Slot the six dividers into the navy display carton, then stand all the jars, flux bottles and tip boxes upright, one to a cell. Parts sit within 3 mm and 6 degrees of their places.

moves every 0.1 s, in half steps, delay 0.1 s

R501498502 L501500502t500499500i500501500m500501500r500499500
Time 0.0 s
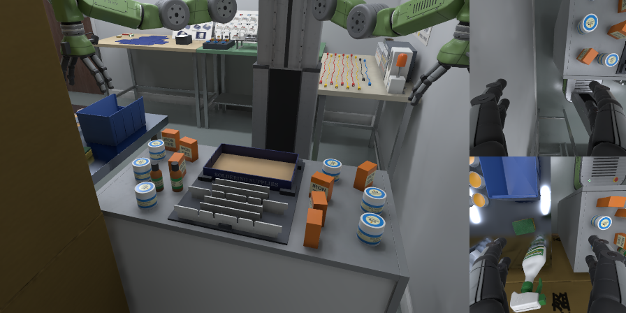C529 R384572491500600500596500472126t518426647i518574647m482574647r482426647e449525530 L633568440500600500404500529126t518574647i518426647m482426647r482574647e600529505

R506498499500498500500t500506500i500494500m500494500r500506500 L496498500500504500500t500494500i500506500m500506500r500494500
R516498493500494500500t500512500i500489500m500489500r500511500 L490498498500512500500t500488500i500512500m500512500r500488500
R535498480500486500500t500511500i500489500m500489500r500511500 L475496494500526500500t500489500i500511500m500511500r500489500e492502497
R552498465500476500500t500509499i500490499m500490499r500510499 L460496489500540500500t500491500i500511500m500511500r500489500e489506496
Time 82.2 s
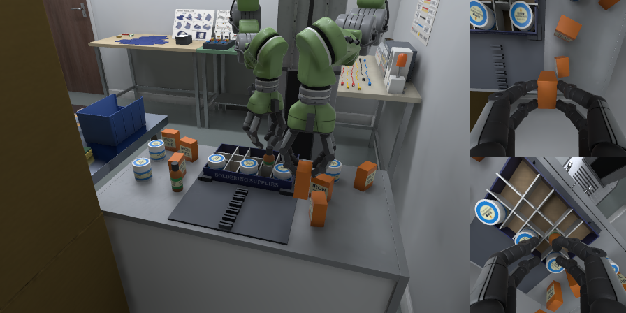C529 R519600450500600500589500546026t518479646i518521646m482521646r482479646e513551526 L538589400499600499596500473026t518520646i518478646m482478646r482520646e577533468

R389498473500512500500e472494467 L450508628502502499500
R381504470500514500500e467498460 L451516625
R378504467499514503500e462492456 L457518609
R378504467499514503500 L465520588
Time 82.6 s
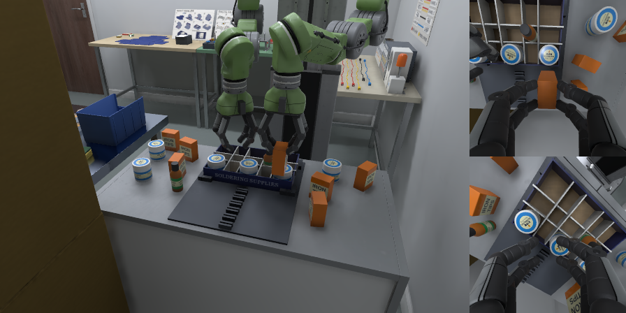C529 R498599444501600500593499538027t518479647i518521646m482522646r482478646e508550520 L528590425500600499596500472026t518520646i518478646m482478646r482520646e577539485

R380506468499514503500 L475520562
R384506471499514503500 L486520537
R398506474499512503500 L494520520
R420506479498508501500 L500520509
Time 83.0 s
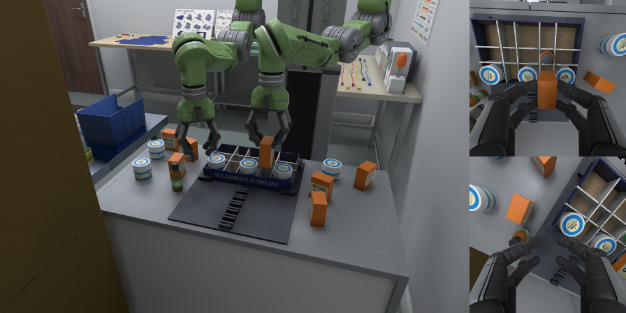C529 R473601438501600500596499528027t518479647i518521646m482522646r482478646e498547510 L522594439500600499596500472026t518520646i518478646m482478646r482520646e577543492

R445506485498506501500 L502516504
R468504492499504503500 L503512503
R486504498 L503510503
R496504502 L503508503
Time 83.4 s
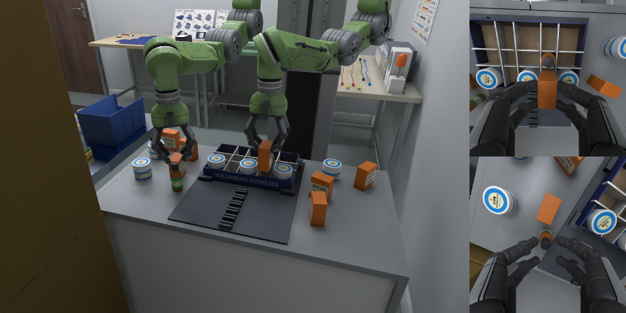C529 R460603434501600500597499524027t518479647i518521646m482522646r482478646e492545504 L522598440500600500596500472026t518520646i518478646m482478646r482520646e578545493

L503504501
R503502501
hold
R503498501
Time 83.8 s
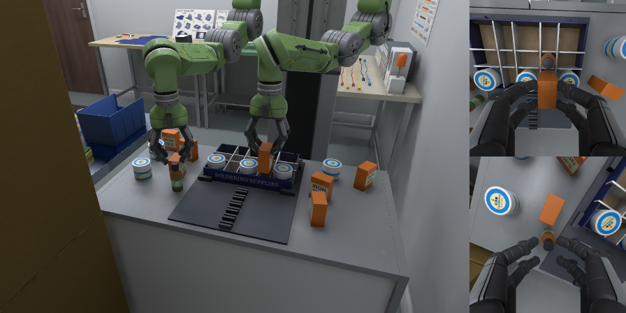C529 R459603434500600500597500523027t518479647i518521646m482522646r482478646e491545504 L522599440500600500596500472026t518520646i518478646m482478646r482520646e578546493

hold
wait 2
R504498500 L503500501
hold
hold
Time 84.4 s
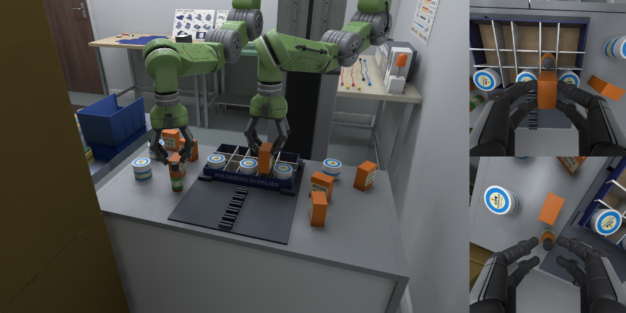C529 R459603434500600500597500523027t518479646i518521646m482522646r482478646e492545504 L522600440500600500596500472026t518520646i518478646m482478646r482520646e578546493

hold
R503506503 L503502501500502500500
R503516503 L504508500502502499500
R503532503 L504522500
R503542501t500503500i500498500m500497500r500503500 L503534501
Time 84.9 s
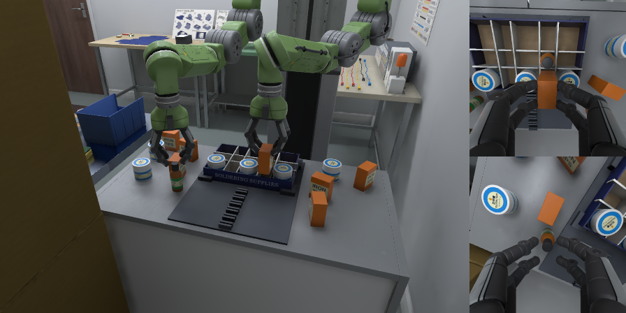C529 R460605434500600500597500523027t518479647i518521646m482522646r482478646e492546504 L522600440500600500596500471026t518520646i518478646m482478646r482520646e578546492

R501546502t500505500i500496500m500495500r500505500 L503542501501500502500
R501542502 L502540499
R501530502t500505500i500496500m500495500r500505500 L503530501
R503518503t500504500i500496500m500495500r500505500 L501518502
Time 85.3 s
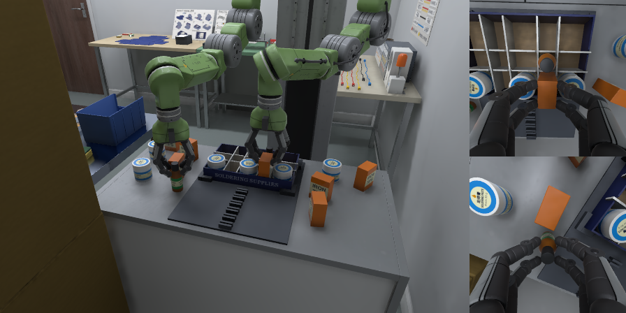C529 R459614434500600500597500524020t518483646i518518646m482518647r482482647e492549504 L522608439500600502596500471026t518520646i518478646m482478646r482520646e578549492

R503506501i500496500 L502508504
Rt500502499m500497499r500503499
Rt500506497i500492497m500491496r500509496
R501498502500502500500t500510496i500486494m500485494r500514494
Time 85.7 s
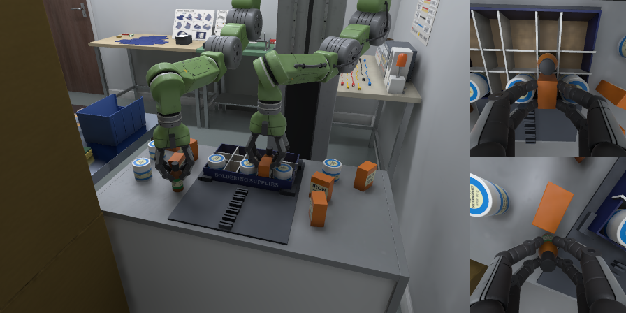C529 R460617434500600500597500524012t518487646i518515646m482514647r482486646e492550504 L522611440500600501596501471026t518520646i518478646m482478646r482520646e578550492

Ri500488495m500487495
hold
Rt500507497i500490496m500490496r500510496
Rt500506498i500491497m500491497r500508497
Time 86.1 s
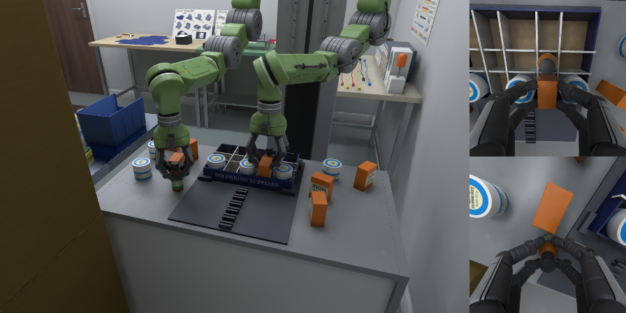C529 R459617434500600500597500523007t519489645i518512645m482511645r482489645e492550504 L522611440500600501596501471026t518520646i518478646m482478646r482520646e578550492

R503496501t499505498i500493497m500493497r500507497 Lt500491497i500514496m500514495r500487496
R503488501r500506498 L503500501t500497499i500505499m500505499r500495499
R503476501t499504498i500494497m500495497r500505498 Lt500501500i500499500m500499500r500501500
R501456502i500494498m500495498 Lt500501500i500499500m500499500r500501500
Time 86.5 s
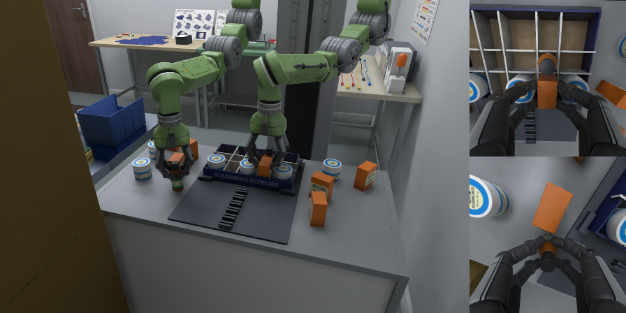C529 R460616434500600500597500523008t519489646i518513645m482511645r482489645e492550504 L522611439500600501596501471027t518521646i518478646m482478646r482521646e578550492

R503440501r500504498 L503500501t500502500i500499500m500499500r500502500
R503430501t500505498i500493497m500493497r500506497 Lt500502500i500498500m500498500r500502500
R503432501i500491497m500492497r500507498 L503496501t500505500i500496500m500496500r500505500
R501442502t500506498r500507498 L503490501i500496500
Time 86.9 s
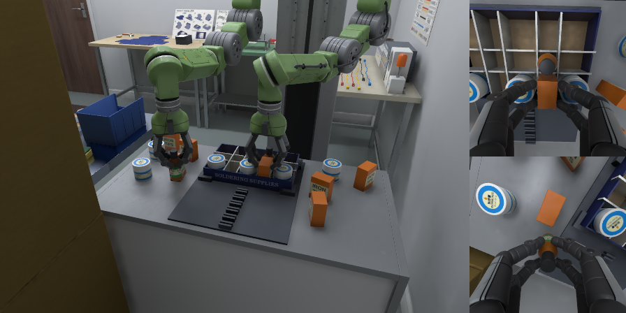C529 R460605434500600500597500523008t519489645i518513645m482511645r482489645e492547504 L522611439500600501596501471032t518523647i518475647m482475647r482523647e578550492

R501458502i500491496m500492497r500508497 L503480501i500498500m500498500
R503478501 L501466502
R503490503t499505498i500493497m500494498r500506497 L501456502
Rt499504498i500494498m500495498r500505498 L501458502
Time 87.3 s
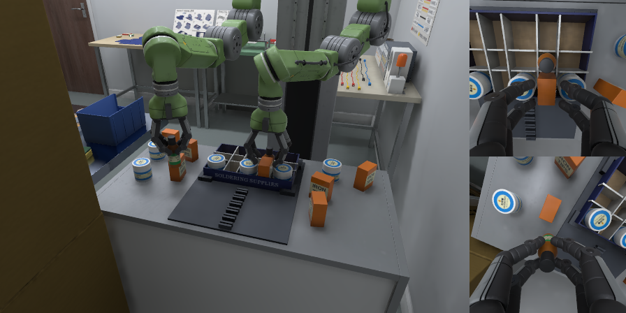C529 R460597434500600500597500523007t519489646i518512645m482511645r482489645e492543504 L522607439500600501596501471039t518527647i518472647m482472647r482527647e578549492

L503468501
L503482501
hold
Rt499505498i501493497m501494498r501506498
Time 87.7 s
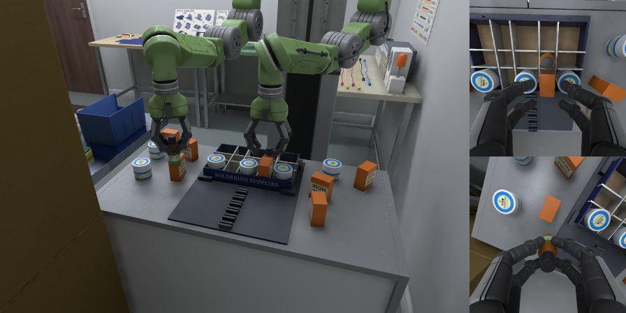C529 R460597434500600500597500523008t519489645i518513645m482511645r482489645e492543504 L522601439500600501596501471039t518527647i518472647m482472647r482527647e578546492

Ri501492497m501493498r501506498
Ri501492497r501506498
R503498501i501492497m501493497r501506498 B496492500
Ri501493497m501494497 B489478501
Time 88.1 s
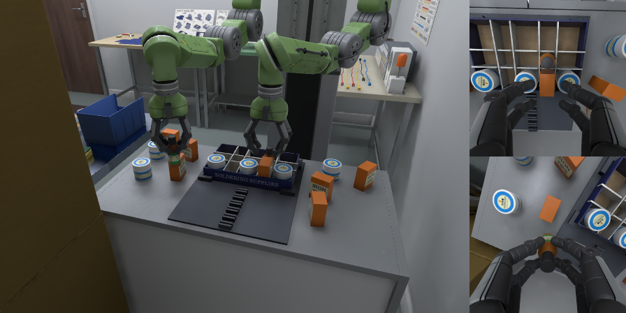C529 R460597434500600500597500523008t519489645i518512645m482511646r482489645e492543504 L522601439500600501596501471039t518527647i518472647m482472647r482527647e578546492

B483464502
B479458501
B480459500
B484467500
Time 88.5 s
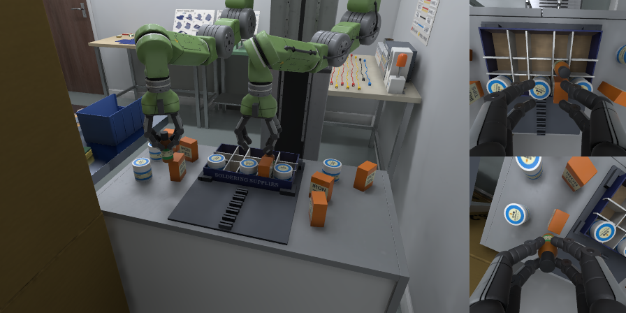C529 R451596442500600500597500523008t519489645i518512645m482511645r482489645e482543513 L514601448499600502596501471039t518527647i518472647m482472647r482527647e568546501

B491481501
hold
R517498488
hold
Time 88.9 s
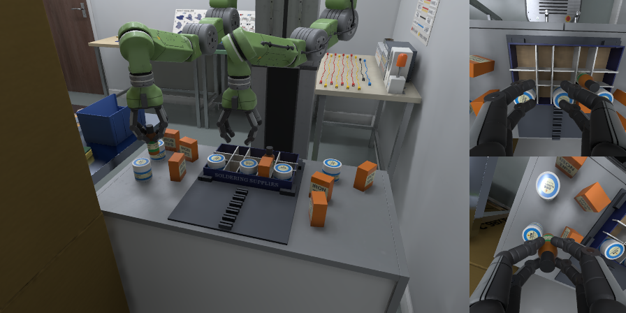C529 R441597450501600500597499523008t519489645i518512645m482511645r482489645e474543519 L504601456500600501596500471039t518527647i518472647m482472647r482527647e561546508

hold
hold
hold
hold
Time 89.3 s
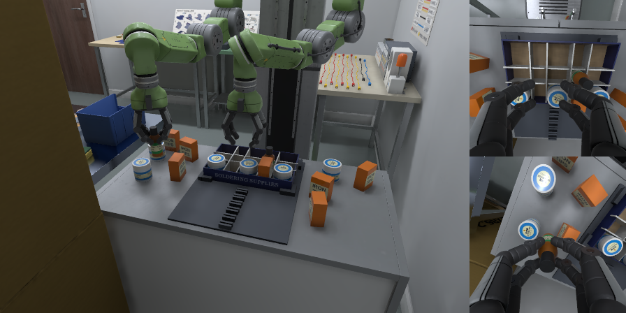C529 R444597448500600500597500523008t519489645i518512645m482511645r482489645e475543519 L506601454499600501596501472039t518527647i518472647m482472647r482527647e561546508

hold
hold
hold
R511496504 L510498498500506500500
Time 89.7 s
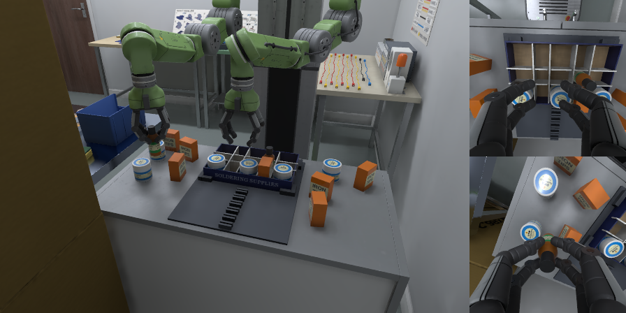C529 R443597449500600500597500523008t519489645i518512645m482511645r482489645e475543519 L505601455500600501596500472039t518527647i518472647m482472647r482527647e561546508

R521496508500498500500 L517496494500516500500t500502500i500498500m500498500r500502500
R540496511500494500500 L535496485500532500500
R560496511500492500500 L552498475498546501500i500499500
R582494512500490500500 L571498464498562501500
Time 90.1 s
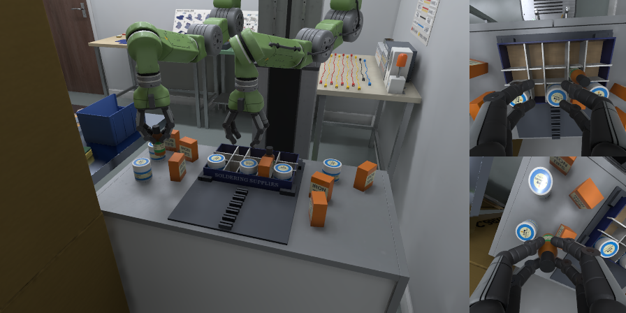C529 R447597450500600500597500525008t519489645i518512645m482511645r482489645e477544521 L509601453500600502592501461042t518529647i518471647m482471647r482529647e563546508

R599496515500488500500 L586498457500574500500
R608498517500486500500 L594498451500582500500
R611498518500486500500 L595500449498586501500
R610500517502486499500 L595502449498588501500
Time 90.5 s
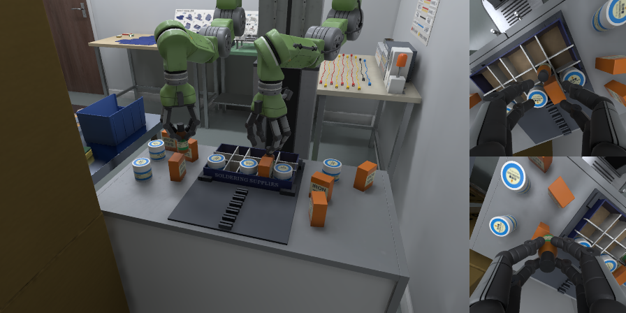C529 R465596453499600500595501533008t519489645i518512645m482511645r482489645e485547527 L525600444499600501563501422043t518529647i518471647m482470647r482529647e569544507

R610504517501486497500 L594504450497588499500
R608506516501486497500e519508509 L594504450497588499500e526478480
R602510518502488499500i501493497m501494498r501506498e530508517 L595506449497586499500e514486487
R583516515500490500500 L594506450497584499500
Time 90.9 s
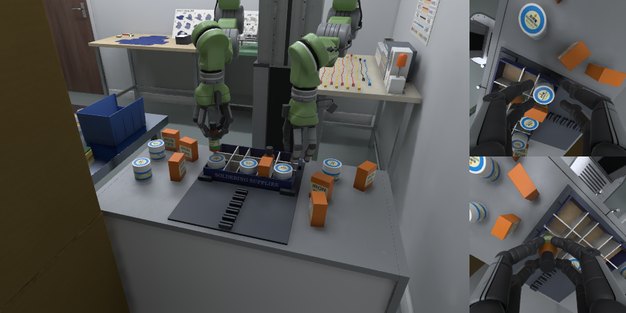C529 R488597456500600500591500542008t519489645i518512645m482511645r482489645e493549531 L544601434499600501505501400043t518529647i518471647m482470647r482529647e576541504

R565524513499492498500 L587508455497580499500
R538522507499494498500 L571504462497566499500
R522520505 L553506472499552498500
R508514503 L534504483499534498500
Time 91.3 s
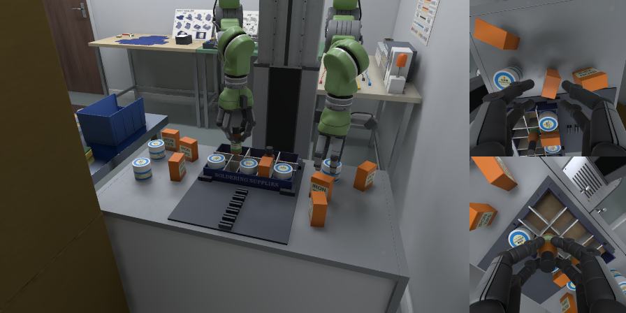C529 R502601458499600500588501547008t519489645i518512645m482511645r482489646e497551534 L562603424499600500453500412043t518529647i518471647m482470647r482529647e580539499

R502508504 L518502492497518499500
R499502503i501493498m501494498r501505498 L508500499497508499500
Ri501493498m501494498r501505498
Ri501493497m501494498r501505498 L501498502500500500500
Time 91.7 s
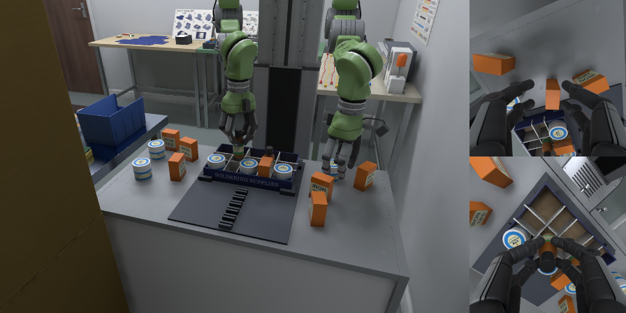C529 R503603458500600500588500547008t519489645i518512645m482511645r482489646e497553534 L567604421500600500439500421043t518529647i518471647m482470647r482529647e582538497

Ri501493497m501495498r501505498
Rt499504498i501494497m501495498r501505498
Ri501494497m501495498r501504498
Ri501494497m501495498r501504498
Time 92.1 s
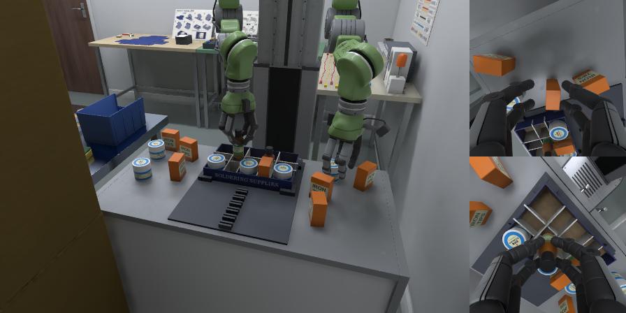C529 R503603458500600500588500547008t518489645i518512645m482511646r482489646e497553534 L567604421500600500439500421043t518529647i518471647m482470647r482529647e582538497

R497498503t500506498i501493498m501494498r501506498 L497498503
R495500504t500507498i501491497m501492497r501508497 L494498505
Rt499508497i501490496m501491496r501509496
Rt499506497i501490496m501492497r501508497
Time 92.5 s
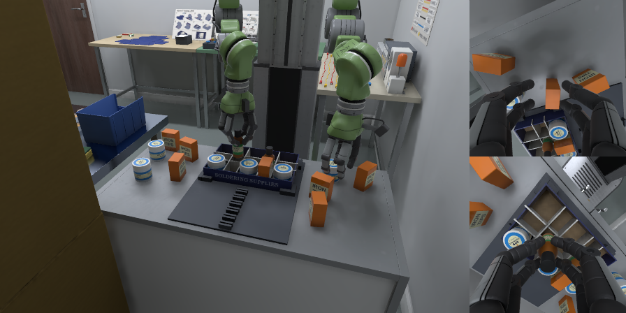C529 R502603458500600500588500548007t519489646i518513645m482511645r482489645e497553534 L566604421500600500439500421043t518529647i518471647m482470647r482529647e582538497

Rt499505498i501492497m501493498r501506498
R499498503t499504498i501493497m501495498r501504498
Ri501494497m501495498r501504498
R499500503i501494497m501495498r501504498
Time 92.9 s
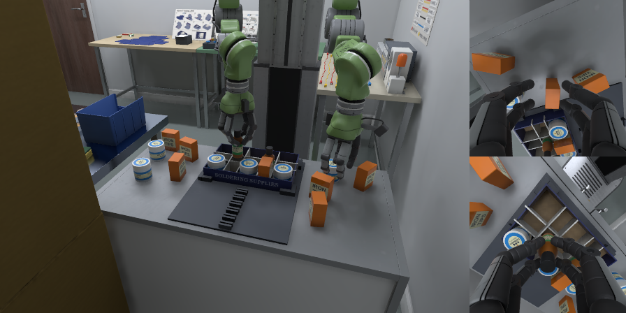C529 R502603458500600500588500548008t518489645i518512645m482511646r482489645e497553534 L566604421500600500439500421043t518529647i518471647m482470647r482529647e582538497

R499506503499500503500i501494498m501495498r501505498
R499520503t499506498i501492498m501494498r501506498
R499534503i501492497m501493497r501507497
R501542502i501491496m501493497r501507497
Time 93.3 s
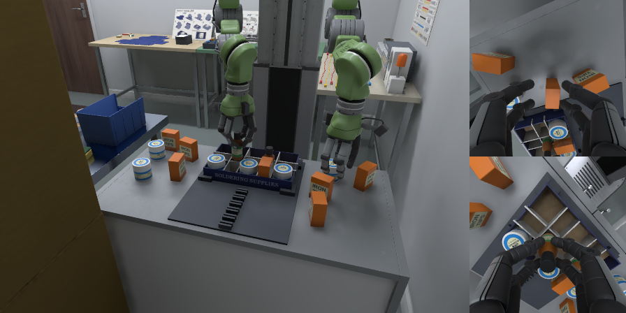C529 R502606458499600500588501548008t518489646i518512645m482511646r482489645e497554535 L566604421500600500439500421043t518529647i518471647m482470647r482529647e582538497

R501542502i501492497m501494498r501506498
R499534503t499505498i501494497m501495498r501505498
R499522503i501494498m501495498r501504499
Rt500504498i501495498m501496498r501504499
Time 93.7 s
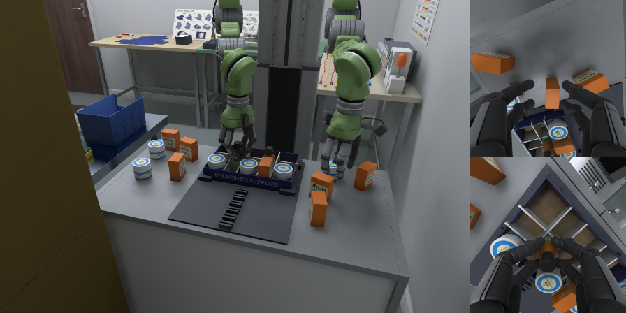C529 R502614458498600500588501548008t518489646i518512645m482511646r482489645e497557535 L566604421500600500439500421043t518529647i518471647m482470647r482529647e582538497

Ri501495498m501496499r501504499
Ri501494498m501495499r501504499
Rt499505498i501493497m501494498r501505498
Rt499504498i501494498m501495498r501504498 L498500501
Rt500501499i500498499m500499499r500501499 L493502503
Rt500499500i500501500m500501500r500499500 L484504507
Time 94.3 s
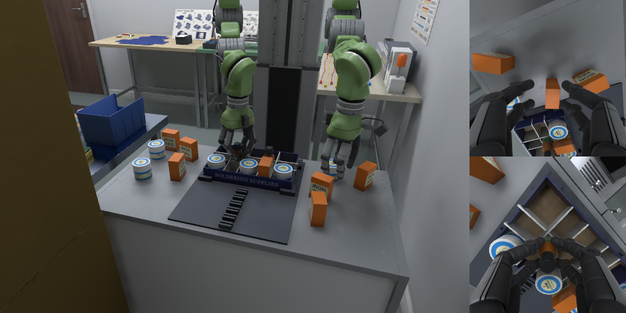C529 R502615458499600499588502547008t519489645i518512645m482511645r482489645e497557535 L566604421500600500439500421043t518529647i518471647m482470647r482529647e582538497

Rt500499500i500502500m500502500r500499500 L470508511
R499500503t500498500i500502500m500502500r500498500 L463510514
Rt500497500i500503500m500503500r500497500 L468510512
Rt500494501i500506501m500506501r500494501 L480508509
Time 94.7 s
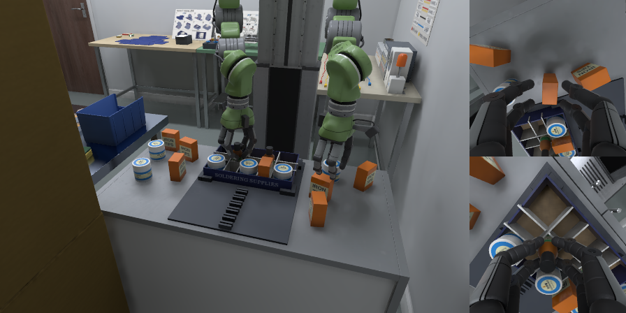C529 R502615458498600500588502547011t519487645i518514645m482513645r482488645e497557535 L561606423500600500439500421043t518529647i518471647m482470647r482529647e580539498

Rt500493501i500507501m500508501r500493501 L491506504
R501496502t500496501i500505501m500506501 L497506503
R501484502i500501501m500503501
R501468502e501498497 Le499490498
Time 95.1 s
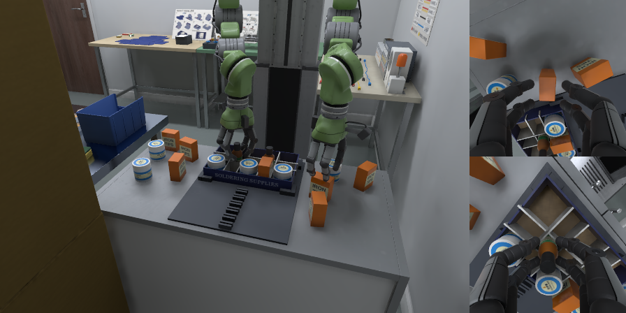C529 R502615458499600500588501548025t519480646i518521646m482520646r482481646e497557535 L558608424500600500439500421043t518529647i518471647m482470647r482529647e579540498

R501446502
R499436503t499499500
R490444507500496500500
R477462512502492499500t500497500i500503500m500502500r500497500
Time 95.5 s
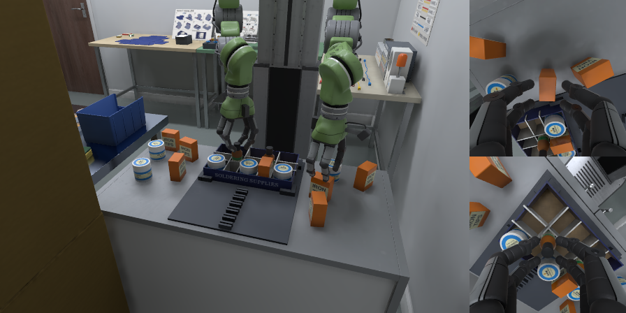C529 R502605458499600499588502547024t519480646i518520647m482521647r482480646e497555535 L558608424500600500439500421043t518529647i518471647m482470647r482529647e579539498

R458480523502484499500t500492500i500508500m500508500r500491500
R438492532502478499500t500492500i500509500m500508500 L501498502499500498500
R414504543502470499500
R398510550500464500500
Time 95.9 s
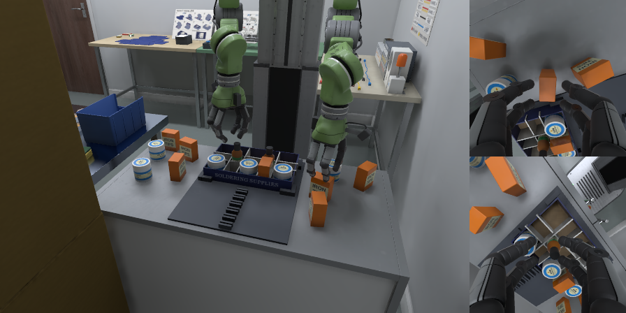C529 R494600462499600500583501556038t518473647i518527647m482527647r482473646e494553538 L558608424500600500439500421043t518529647i518471647m482470647r482529647e579539498

R391514555500460500500t500499500
R393516554501460502500
R410518544501466502500
R432518535501476502500
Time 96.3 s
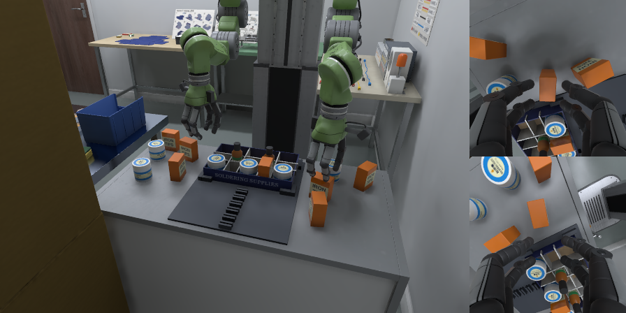C529 R473603472500600499565500576043t518471647i518530647m482529647r482471646e490553547 L558608424500600500439500421043t518529647i518471647m482470647r482529647e579539498

R457516521501484502500
R475514513501490502500
R490512507
R497508503
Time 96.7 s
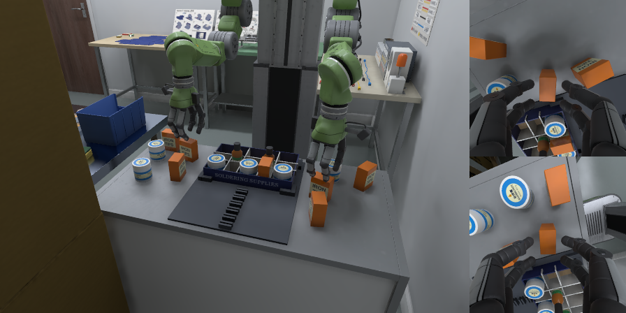C529 R462606477500600500554500584043t518471647i518530647m482529647r482471646e489554549 L558608424500600500439500421043t518529647i518471647m482470647r482529647e579539498

hold
hold
hold
R502506504500502500500
R503512503t500503500i500497500m500496500r500502500
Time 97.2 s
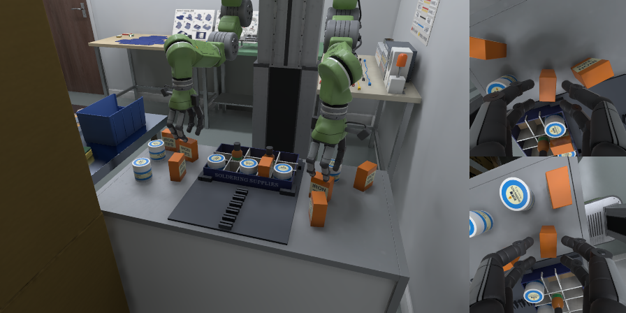C529 R462608477500600500554500584043t518471647i518530647m482529647r482471646e489554549 L558608424500600500439500421043t518529647i518471647m482470647r482529647e579539498

R503520503t500505500i500495500m500494500r500504500
R501524502t500505500i500495500m500494500r500504500
R501522502t500505500i500495500m500494500r500504500
R500512500t500505500i500495500m500494500r500504500
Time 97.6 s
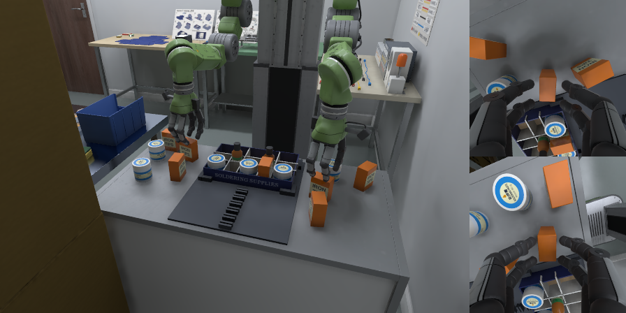C529 R462612478500600500554500584035t518475646i518526647m482524647r482474646e489556550 L558608424500600500439500421043t518529647i518471647m482470647r482529647e579539498

Rt500505500i500495500m500494499r500504500
Rt500501500i500498500m500497499r500501500
Rt500505498i500491497m500490497r500507498
Rt500510496i500484494m500484494r500515495
R501486502t500513495i500481493m500480492r500518494
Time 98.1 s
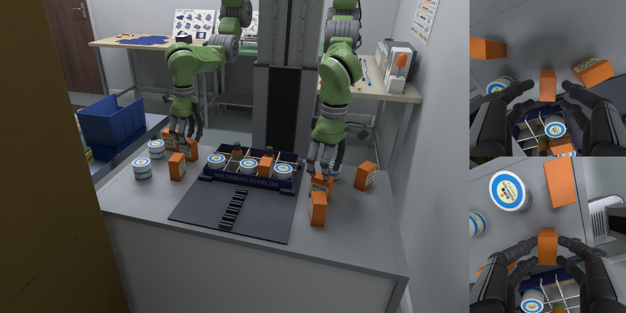C529 R462613477500600500555500584029t518478647i518523647m482521647r482476646e489556550 L558608424500600500439500421043t518529647i518471647m482470647r482529647e579539498

R503470501m500481493
R509454496500498500500m500482493
R522446490500494500500i500483494
R543446479500488500500
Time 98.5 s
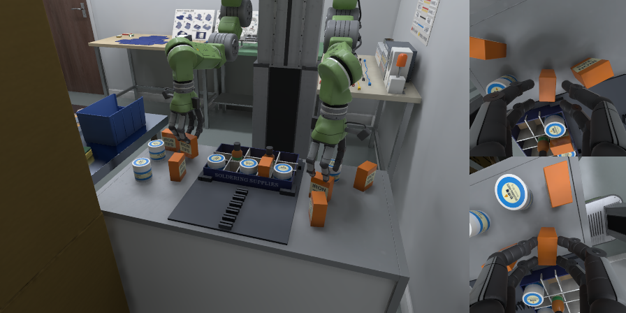C529 R463608477500600500554500584026t518479646i518521646m482520646r482477646e489554549 L558608424500600500439500421043t518529647i518471647m482470647r482529647e579539498

R562452468500482500500
R583464454500476500500
R595478447500472500500
R586490453499474498500
